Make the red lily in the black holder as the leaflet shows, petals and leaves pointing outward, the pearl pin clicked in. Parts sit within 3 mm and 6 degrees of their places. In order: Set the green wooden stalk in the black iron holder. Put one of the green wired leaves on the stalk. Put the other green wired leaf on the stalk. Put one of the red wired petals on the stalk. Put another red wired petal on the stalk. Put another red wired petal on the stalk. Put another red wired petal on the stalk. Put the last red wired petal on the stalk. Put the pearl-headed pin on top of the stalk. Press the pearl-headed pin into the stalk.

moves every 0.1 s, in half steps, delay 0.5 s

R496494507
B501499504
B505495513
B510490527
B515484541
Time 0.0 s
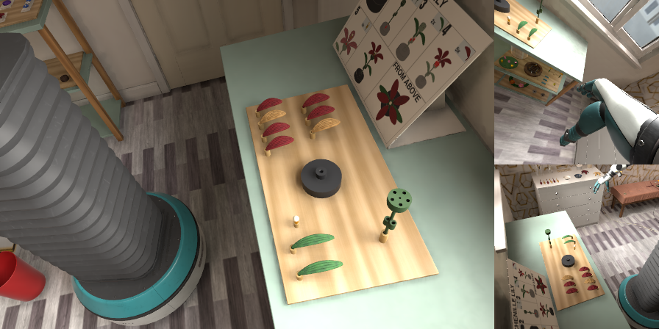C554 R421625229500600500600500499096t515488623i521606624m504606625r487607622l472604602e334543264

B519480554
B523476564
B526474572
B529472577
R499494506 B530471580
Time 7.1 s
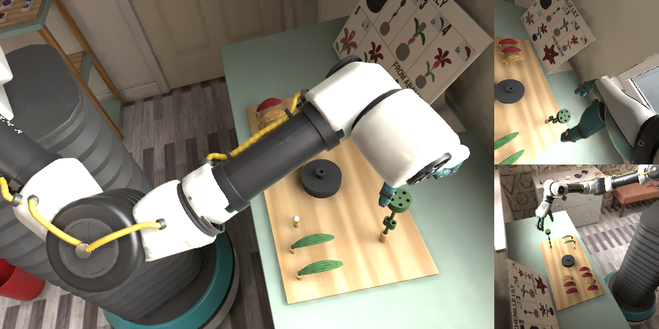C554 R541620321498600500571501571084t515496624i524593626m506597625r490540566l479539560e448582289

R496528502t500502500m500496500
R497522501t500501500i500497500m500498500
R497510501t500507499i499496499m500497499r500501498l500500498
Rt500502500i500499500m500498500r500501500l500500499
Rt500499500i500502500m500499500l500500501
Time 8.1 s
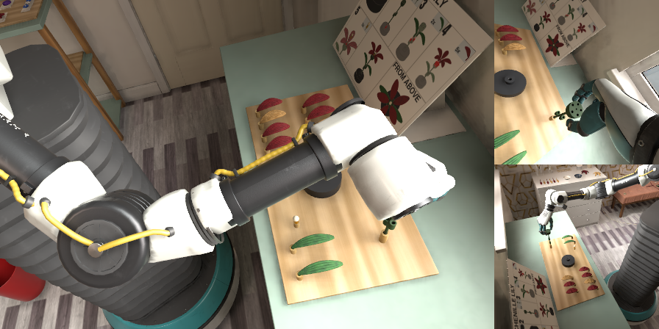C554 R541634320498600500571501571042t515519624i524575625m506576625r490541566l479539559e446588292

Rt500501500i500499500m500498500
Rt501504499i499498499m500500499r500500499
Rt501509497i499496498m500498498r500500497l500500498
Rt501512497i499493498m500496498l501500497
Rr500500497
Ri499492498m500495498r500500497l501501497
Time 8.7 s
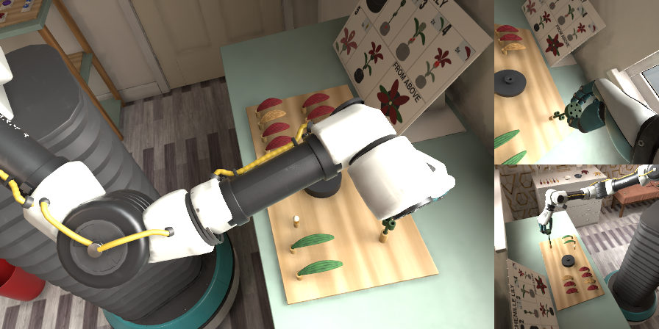C554 R541634320498600500571501571025t515526625i524566626m506565626r490540566l478539560e446588292

Rr500500497
Rm500495499r500500497l500500498
Rt501511497i498494499r500500497l500500498
hold
R497494501r500501497l500501498
R497484501
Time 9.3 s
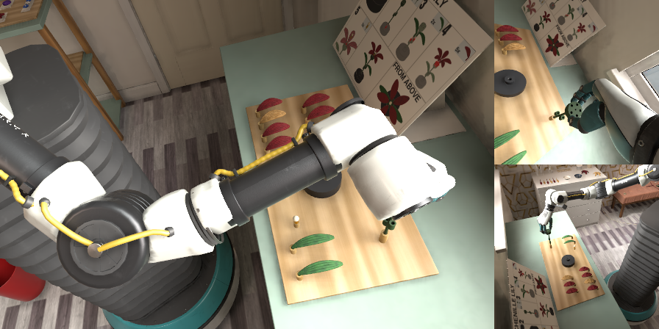C554 R541634320498600500571501570023t515527624i524566625m506565625r490540562l479539556e446588292

R497472501
R496460502r500501499l500501499
R496454502
R497456501
R497464501r499501499
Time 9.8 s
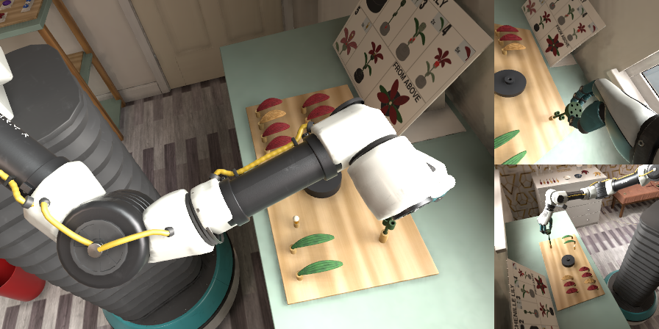C554 R541634320498600500571501571022t515528624i524565626m506565625r490541558l479540553e446588292

R497478501
hold
hold
hold
R494494510499506502500
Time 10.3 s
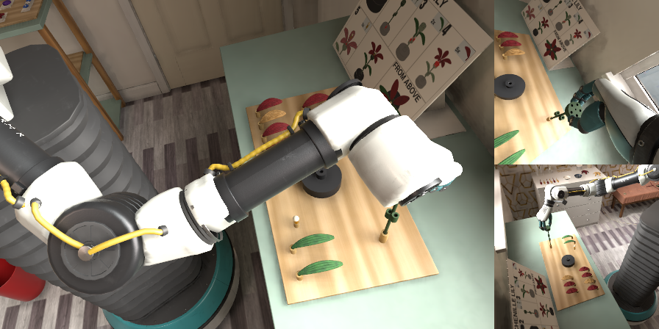C554 R541626320498600500571501571022t515528624i524565626m506565625r490542556l478542551e447584289

R490492520497512501500
R486494531498520499500
R481496538499524497500
R474500545498532499500
R471500550497536498500
R465500556498542496500
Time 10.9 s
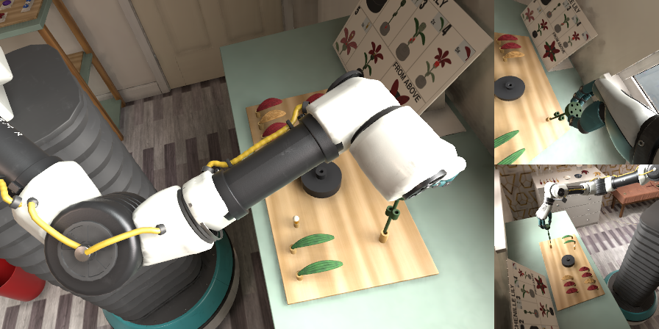C554 R541623321498600500572502570022t515528624i524565626m506566625r490542556l478542551e447583289

R462496559498546496500
R456494560499548497500
R455492562499548497500
R452490559499550497500
R452488559499548497500
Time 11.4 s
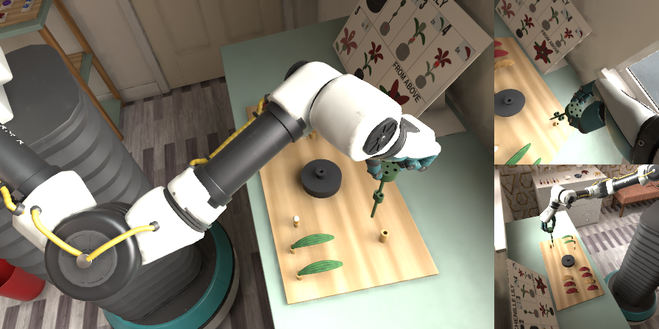C554 R536623330499600498586502551022t515528624i524565626m506566625r490542556l478542551e443590289

R455488554499544497500
R458490549500538500500
R463492541500530500500
R470496533500524500500
R478502524499516502500t500509498i498493498m501494498r500501500
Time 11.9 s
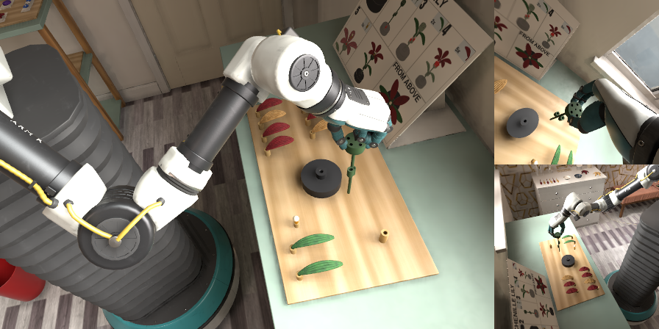C554 R525623345501600498599499511022t515528624i524565626m506566625r490542556l478542551e437607306

R485504517499510502500
R490502508
R495498504500502500500
hold
hold
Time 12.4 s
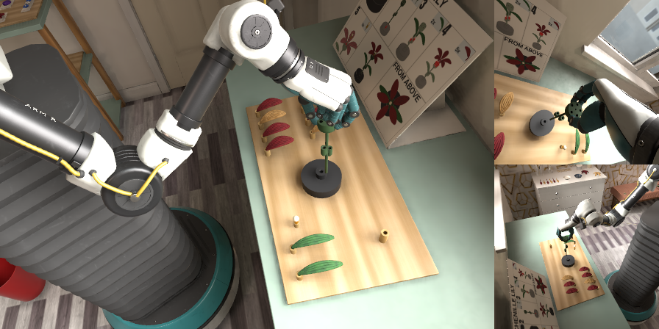C554 R516621356502600499598498479022t515528624i524565626m506566625r490542556l478542551e430616331

hold
R499504502500502500500
R502510501501504503500
R502514501
R500510500
R497514501
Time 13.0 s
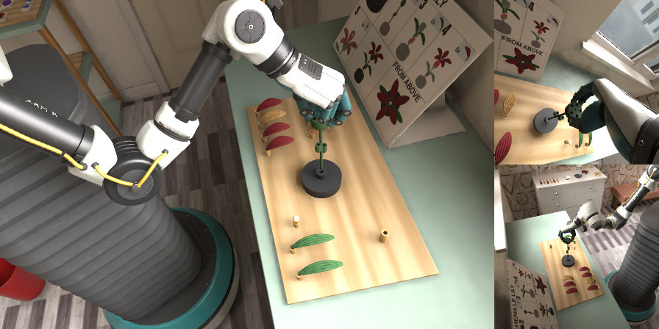C554 R514622358501600498597498475023t515527624i524565626m506565625r490543556l478542551e429617335

R497516501
R497520501
R497522501
R497520501
R497516501
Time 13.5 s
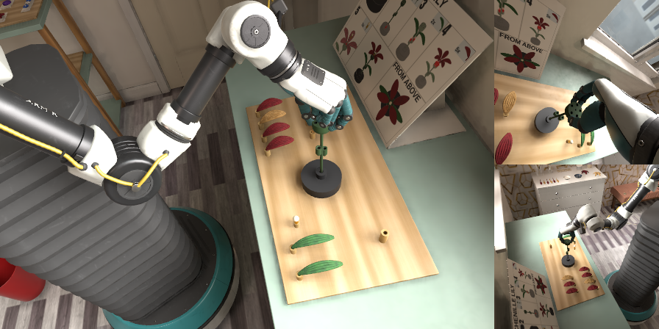C554 R515625358500600499596500473023t515527624i524565626m506565625r490543556l478542551e429617336

R497510501
R497508501t502510498m500495498
hold
R497500501
hold
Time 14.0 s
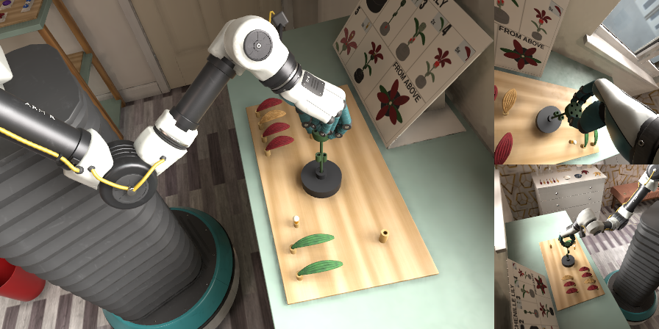C554 R515631358500600499596500473023t515527624i524565626m506565625r490543556l478542551e426618335

hold
hold
Rt500505499i499497499m500498499
Rt499500500i500500501m500500501
Rt500498500i500502500m500502500
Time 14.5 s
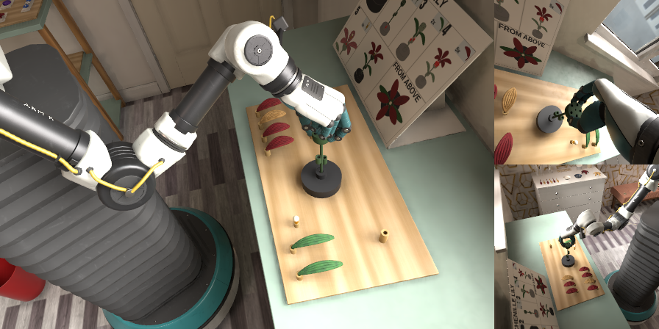C554 R515632358500600499596500473023t516527624i524565626m506565625r490543556l478542551e425619334

Rt500496500i500504500m500504500
Rt500490500i500511499m500511500r500499502l500499501
Rt500491500i500511499m500511500r500500504l500500503
Rt500495500i500506500m501506500r500499504l500499503
Ri500501500r500497504l501497504
Rt500501500r500498504l501498504
Rr500499505l501499503
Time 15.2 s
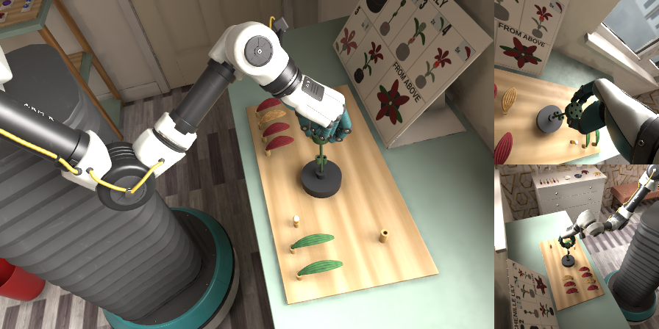C554 R515633358500600499596500473030t515523625i524569626m506568625r490543556l478542551e425619334

Rr500501503
Rr500500502l500500502
Rr500500501
hold
R499488502
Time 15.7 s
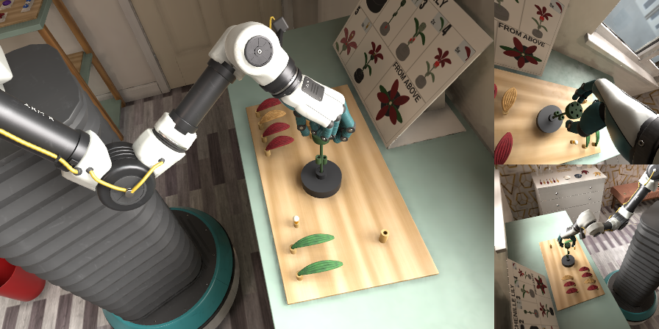C554 R515633358500600499596500473045t515517625i524577625m507577625r490540563l478539557e425619334

R499474502
R497462501
R497460501
R497468501
R499482502
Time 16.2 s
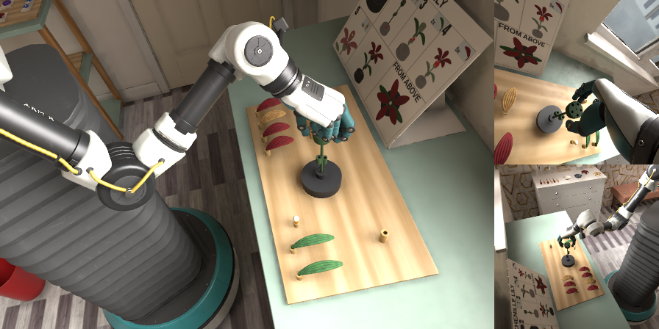C554 R515633358500600499596500473044t515517625i524577625m507577625r490540566l478539559e425619334

hold
hold
hold
Rt500499500i500501500m500499500
R497496501t500493501i498508502m499489495
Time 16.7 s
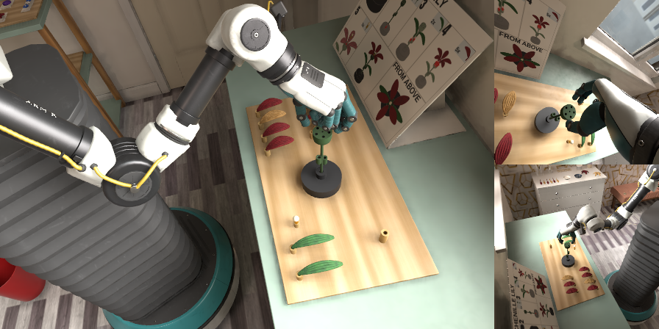C554 R515625358500600499596500473044t515517625i524577625m507577625r490540566l478539559e428617335

Rt500483501i495519501m498475479
Rt500476499i493521499m499470460
Rt500478497i494519496m501482463
Ri496510497m501494475
Rm501499489
Rm500499494
hold
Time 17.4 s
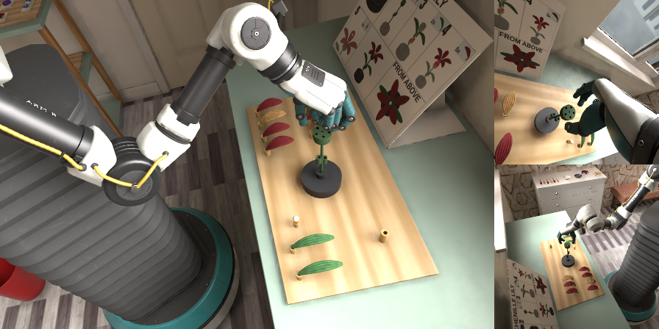C554 R515625358500600499596500473050t515509626i522587627m505562617r490540566l478539559e428617335

R497494501500498500500t500513502i500488502
R496486495500490500500t500518502i500482502
R497484486500480500500t500515501i500484501
R499498476500466500500t500511500i500488500
R498516468502454501500t500512500i500489500
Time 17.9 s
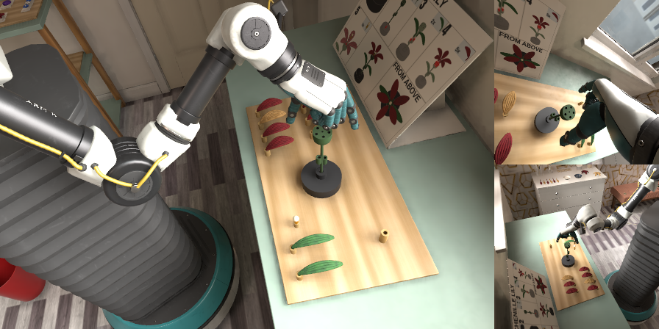C554 R515625358500600499596500473072t515488623i515605624m506544576r490540566l478539559e428617335

R499530464503446502500t500513500i500488500
R498538461503442502500t500511500i500488500
R498544461503438502500t500509500i500488500
R498546461505438503500t500509500i500495500
R500546462507440504500t500500499
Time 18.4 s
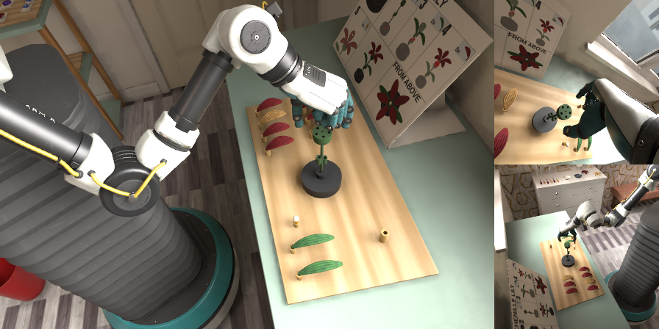C554 R515624356500600498599500486043t515506625i515585625m506543574r490540566l478539559e429616327

R500542462505442503500t500502499i500495499m500500499r500500499l501501499
R500538465505448503500t500504500i500497500m500501500r500500501l501500500
R498534468505452503500t500503500i500498499m500500499r500500499
R496530472505456503500t500503500i500499500m500500498r500500498l500500499
R495526474503460502500t500501500i500498500m500500501r500499500l500500501
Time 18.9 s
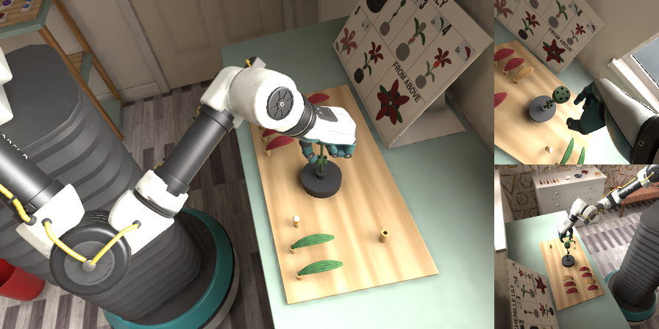C554 R515635346498600500593502537017t515523625i515568626m506543574r490540566l478539559e429605293

R493526472503460502500t500502500i500498500m500500499r500500499l500500499
R491526473503460502500t499500500i499500500m500500502r500500501l500500501
R489526472503458502500t500501500i499502500
R489524472503458502500t500500501
R484526469502454504500t501500500r500500501
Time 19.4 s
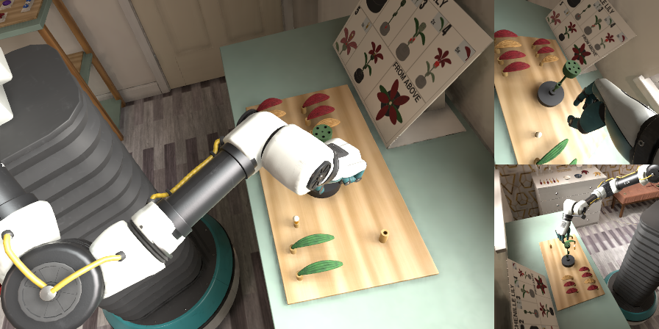C554 R514645337494600502568503574012t515527624i516565625m506543573r490540565l479539559e431591280

R479526469502452504500t500499500
R474524470503452502500t500500499
R471520471503454502500
R470518472502460501500
R472514476502466501500
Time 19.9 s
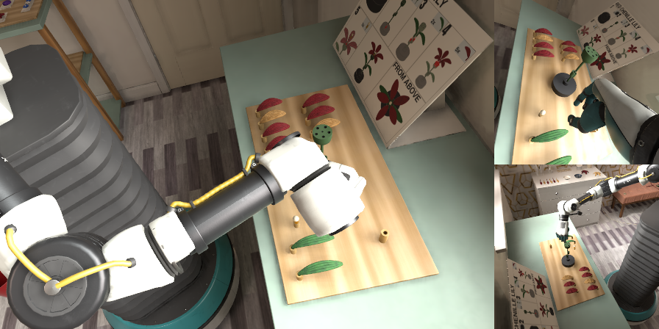C554 R513652329492600502538501593011t515528624i515566625m506543574r490540566l479539560e435590281

R476512483500476500500
R480508490499484502500
R487504494
hold
hold
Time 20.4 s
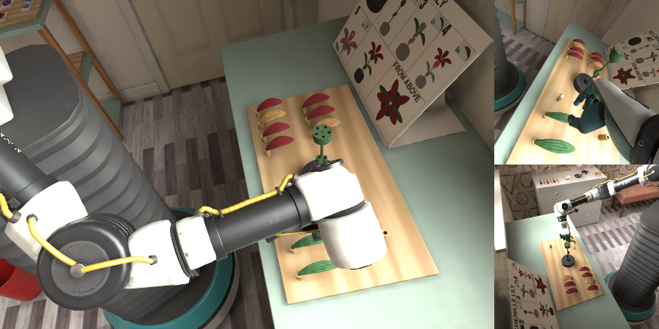C554 R507659321489599501498499600012t515528624i515566625m506543575r490540566l479539560e439592287

hold
hold
R500508500501500498500
R503520499502500497500
R500524500
R499516502
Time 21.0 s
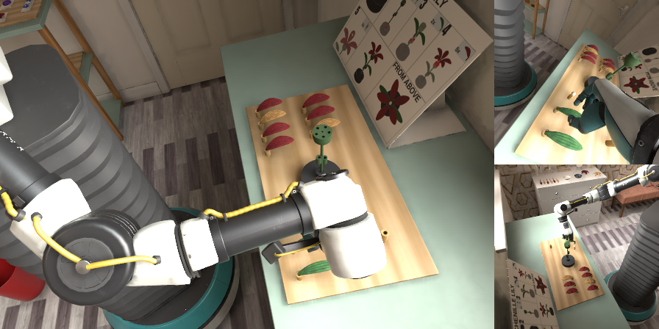C554 R503661318488599500486498599012t515528624i515566625m506543575r490540566l479539560e439593289

R496508502
hold
hold
hold
Rt500503500i500496500
hold
